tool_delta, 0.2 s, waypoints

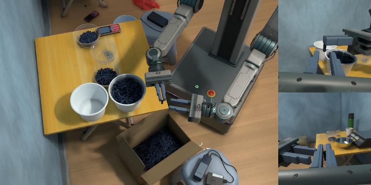R 79 1233 727, 14 1 -99, -99 -1 -14, 6. L 123 1259 709, -98 0 20, 20 0 98, 24. Camera 1480, -1 85 52, 100 1 0

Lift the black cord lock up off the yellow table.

R500499500500500500494 L500500505
